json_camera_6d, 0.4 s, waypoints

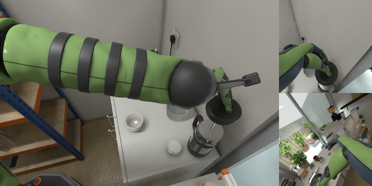R -337 466 80, 74 -15 65, 60 60 -53, 118, tips 15 -28 141, 23 110 144, 6 110 144. L 244 27 433, 60 58 56, -20 78 -59, 26, tips 15 -24 147, 24 -65 144, 5 -65 143. Camera 752, -4 -62 -79
{"right": {"position": [-0.337, 0.466, 0.080], "rotation": [0.311, -0.785, -0.535, 0.596, 0.600, -0.534], "gripper": 0.118, "thumb": [0.015, -0.028, 0.141], "index": [0.023, 0.110, 0.144], "middle": [0.006, 0.110, 0.144]}, "left": {"position": [0.244, 0.027, 0.433], "rotation": [0.777, -0.240, -0.582, -0.201, 0.782, -0.590], "gripper": 0.026, "thumb": [0.015, -0.024, 0.147], "index": [0.024, -0.065, 0.144], "middle": [0.005, -0.065, 0.143]}}

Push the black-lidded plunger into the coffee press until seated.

{"right": {"position": [-0.337, 0.466, 0.080], "rotation": [0.310, -0.785, -0.536, 0.596, 0.600, -0.534], "gripper": 0.118, "thumb": [0.015, -0.028, 0.141], "index": [0.023, 0.110, 0.144], "middle": [0.006, 0.110, 0.144]}, "left": {"position": [0.245, 0.029, 0.435], "rotation": [0.775, -0.239, -0.585, -0.200, 0.786, -0.586], "gripper": 0.011, "thumb": [0.020, -0.059, 0.143], "index": [0.021, -0.042, 0.135], "middle": [0.006, -0.054, 0.139]}}
